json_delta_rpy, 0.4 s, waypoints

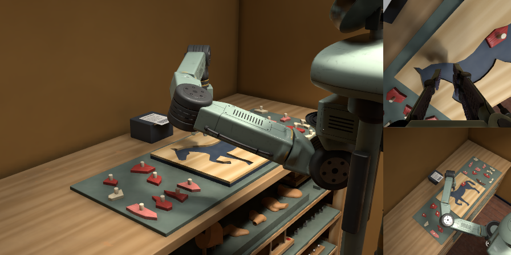R 731 -120 94, 0 0 -100, -69 -72 0, 26. Base. Camera -169 979 617, 61 -72 -34, -76 -65 0

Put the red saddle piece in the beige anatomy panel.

{"arm": {"position": {"x": 24.0, "y": 125.6, "z": -1.9}, "rotation": {"roll": -0.1, "pitch": 0.2, "yaw": -25.8}}, "base": {"forward": -0.2, "left": 0.2, "turn_left": 0.0}}
